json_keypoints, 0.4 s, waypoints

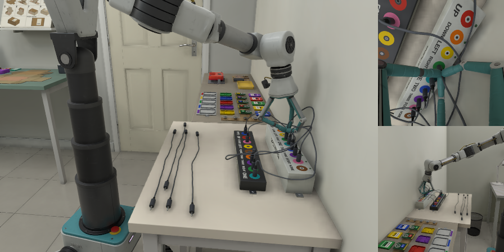R 719 22 68, 21 3 -98, 97 14 22, 0, tips 0 -5 167, 6 4 167, -6 4 167. Base. Camera 610 -817 426, -24 90 -38, 97 25 0
{"arm": {"points": [692.9, 18.1, 185.2, 708.9, 20.6, 65.9, 728.5, 23.4, 70.3], "thumb": [0.0, -4.7, 166.8], "index": [6.3, 4.1, 166.7], "middle": [-6.2, 4.2, 166.7]}, "base": [0.0, 0.0, 0.000]}

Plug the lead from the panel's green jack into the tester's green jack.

{"arm": {"points": [691.4, 17.7, 173.3, 706.8, 20.1, 53.9, 726.7, 22.9, 58.2], "thumb": [0.0, 4.3, 161.8], "index": [-4.7, -2.9, 160.7], "middle": [5.7, -3.6, 160.4]}, "base": [-0.1, 0.0, 0.000]}
